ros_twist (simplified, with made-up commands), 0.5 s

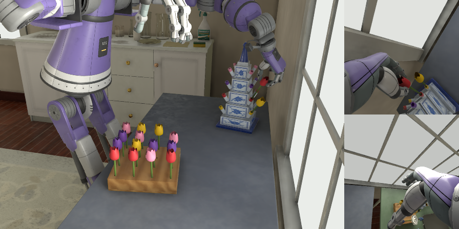R 538 -430 526, 0 0 -100, 97 -26 0, 96, tips 15 -12 123, 21 106 124, 4 106 125, -13 107 122. L 591 262 249, -38 41 -83, -92 -8 39, 22, tips 15 -28 124, 24 -65 125, 6 -66 126, -10 -40 64. Base. Camera 836 -944 622, -43 81 -40, 88 47 1

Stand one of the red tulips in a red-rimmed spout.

right_twist: {linear: {x: 0.000, y: 0.000, z: 0.000}, angular: {x: 0.00, y: 0.00, z: 0.00}}
right_gripper: {position: 0.096}
right_thumb: {thumb_x: 0.000, thumb_y: 0.000, thumb_z: 0.000}
right_index: {index_x: 0.000, index_y: 0.000, index_z: 0.000}
right_middle: {middle_x: 0.000, middle_y: 0.000, middle_z: 0.000}
right_ring: {ring_x: 0.000, ring_y: 0.000, ring_z: 0.000}
left_twist: {linear: {x: -0.009, y: 0.007, z: -0.016}, angular: {x: 0.00, y: 0.00, z: 0.00}}
left_gripper: {position: 0.019}
left_thumb: {thumb_x: 0.000, thumb_y: 0.000, thumb_z: 0.000}
left_index: {index_x: 0.000, index_y: 0.000, index_z: 0.000}
left_middle: {middle_x: 0.000, middle_y: 0.000, middle_z: 0.000}
left_ring: {ring_x: 0.000, ring_y: 0.000, ring_z: 0.000}
cmd_vel: {linear: {x: 0.000, y: 0.000}, angular: {z: 0.000}}
